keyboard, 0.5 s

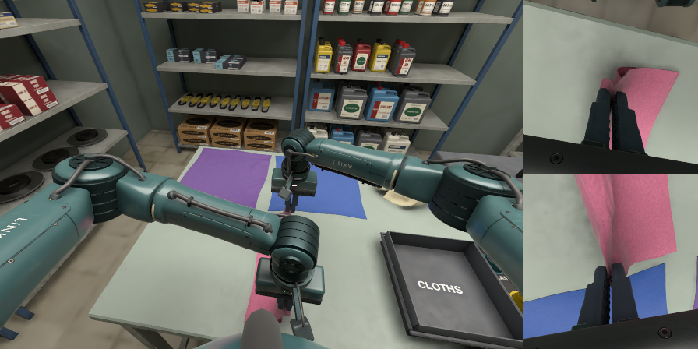R 82 480 428, 0 100 1, -99 0 15, 5. L 47 482 178, 0 100 0, -99 0 15, 5. Base. Head 0 40. Camera 542, 0 64 77, 100 0 0

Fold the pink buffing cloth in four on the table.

R> d38 f32 s5 x1 L> d38 f32 s6 x1
